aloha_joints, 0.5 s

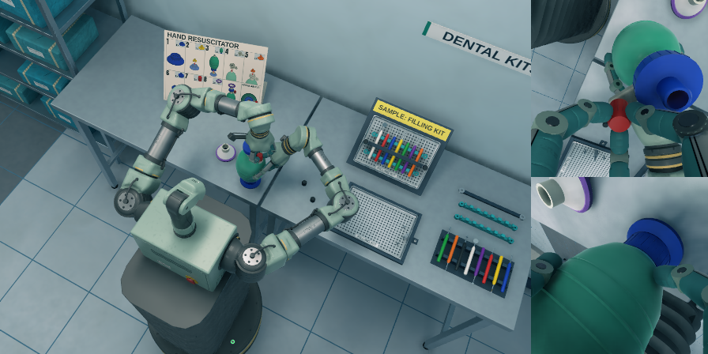R joints 85 33 -79 93 -82 95 -36, 435 -35 101, -41 57 -71, -49 -80 -35, 104, tips 0 -65 147, 36 22 146, -63 37 147. L joints 115 3 -74 89 -116 134 101, 391 -64 273, 2 -1 -100, 54 84 0, 15, tips 0 15 146, 13 -8 145, -15 -8 146. Torso joints 285. Base. Camera -350 -415 1673, 43 19 -89, 46 -89 4
[2.005, 0.045, -1.286, 1.553, -2.021, 2.340, 1.757, 0.11, 0.000, 0.015, 0.146, 0.013, -0.008, 0.145, -0.015, -0.008, 0.146, 1.476, 0.575, -1.382, 1.625, -1.433, 1.666, -0.633, 0.73, 0.000, -0.065, 0.147, 0.036, 0.022, 0.146, -0.063, 0.037, 0.147, 0.285, 0.000, 0.000, 0.000]

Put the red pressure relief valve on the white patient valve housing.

[2.061, 0.064, -1.387, 1.536, -1.846, 2.187, 0.488, 0.00, -0.001, -0.005, 0.134, -0.009, 0.004, 0.131, 0.010, 0.008, 0.127, 1.474, 0.576, -1.381, 1.626, -1.432, 1.664, -0.633, 0.63, 0.000, -0.047, 0.147, 0.016, 0.011, 0.141, -0.040, 0.020, 0.150, 0.286, 0.000, 0.000, 0.001]
